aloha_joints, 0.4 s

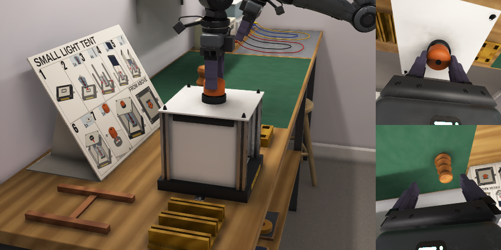R joints -18 14 -14 136 27 -94 -7, 366 -233 268, 37 1 -93, 0 100 1, 94. L joints 98 72 -123 127 -68 -14 -39, 320 348 263, 0 0 -100, -1 -100 0, 50. Torso joints 725. Base. Camera 35 1489 606, 28 -89 -36, -96 -29 -1
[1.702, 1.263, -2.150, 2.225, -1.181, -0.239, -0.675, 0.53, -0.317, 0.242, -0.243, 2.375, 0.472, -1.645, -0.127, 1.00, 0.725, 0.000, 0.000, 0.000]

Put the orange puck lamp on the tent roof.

[1.677, 1.249, -2.156, 2.209, -1.156, -0.254, -0.682, 0.43, -0.317, 0.242, -0.243, 2.375, 0.472, -1.645, -0.128, 1.00, 0.725, 0.000, 0.000, 0.000]
